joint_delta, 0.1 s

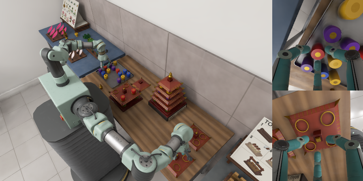R joints 90 88 -105 99 -119 90 30, 354 -559 87, -1 0 -100, -70 72 0, 46, tips 0 -31 146, 27 15 146, -26 15 146. L joints 76 64 -92 83 -121 89 -34, 485 470 45, -1 1 -100, 88 -47 -1, 41, tips 0 28 146, 24 -14 147, -25 -14 147. Torso joints 358. Base. Camera -65 -787 1118, 39 56 -73, 78 -63 -6

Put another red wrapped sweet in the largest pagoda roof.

R500500500500500500500501t500500500i500500500m500499500 L489497502495501488505483t500495499i494504498m507504498 B500500500
